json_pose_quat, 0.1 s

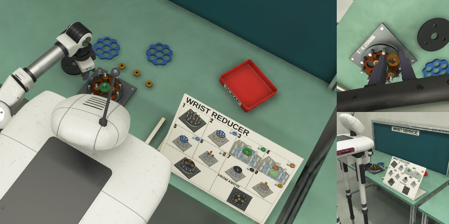R 517 292 122, 0 0 -100, 51 86 0, 25. Base. Camera -302 -385 1791, 44 18 -88, 50 -86 7
{"arm": {"position": [0.517, 0.292, 0.122], "rotation": [0.000, 0.264, 0.965, -0.002], "gripper": 0.025}, "base": [0.000, 0.000, 0.000]}

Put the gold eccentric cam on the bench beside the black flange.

{"arm": {"position": [0.501, 0.338, 0.101], "rotation": [-0.001, 0.264, 0.965, 0.000], "gripper": 0.000}}
